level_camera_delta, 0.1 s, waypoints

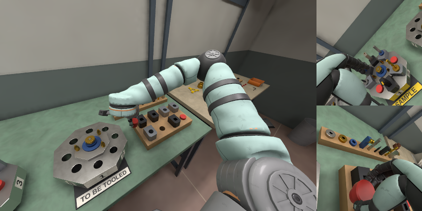R -86 373 350, 1 100 0, 14 0 99, 35, tips 13 16 104, 20 64 105, 5 64 105. L -386 168 -115, 0 100 0, 58 0 -81, 81, tips 13 10 103, 18 -89 104, 3 -90 105. Base. Head -36 31. Camera 1369, 5 61 79, 100 -8 0

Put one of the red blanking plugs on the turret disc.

R419526471500454501485t501520495i499490498m500490497 L500500500500500500500 B500500500 E501500
